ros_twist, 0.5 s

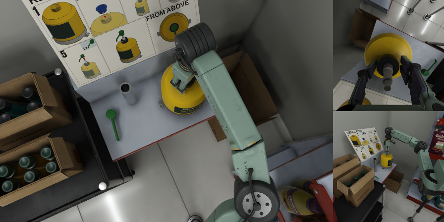R 675 -361 201, 0 0 -100, -27 96 0, 60. Base. Camera 488 -169 1005, 17 -11 -98, -53 -85 0

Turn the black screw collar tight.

twist: {linear: {x: 0.001, y: 0.000, z: 0.001}, angular: {x: 0.00, y: 0.00, z: 1.96}}
gripper: {position: 0.060}
cmd_vel: {linear: {x: 0.000, y: 0.000}, angular: {z: 0.000}}
